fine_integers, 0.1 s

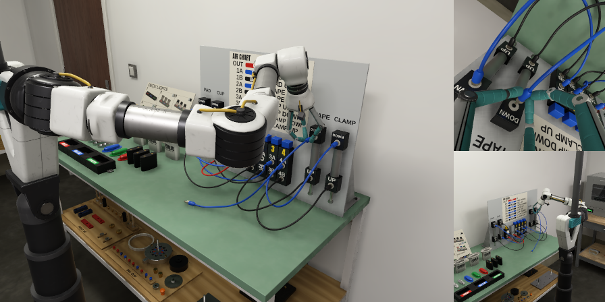R 703 -409 285, 47 5 -88, -11 99 0, 8, tips 0 -17 199, 4 5 198, -6 4 198. Base. Camera -223 -933 668, 67 63 -38, 69 -72 1
70300,-40928,28505,-1473,26483,381,760,0,-1682,19907,438,525,19759,-599,352,19812,0,0,0

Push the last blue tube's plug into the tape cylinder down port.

71089,-40868,28535,-1680,26471,426,635,0,337,19233,-367,-1272,19058,13,-1147,19398,-12,2,-4
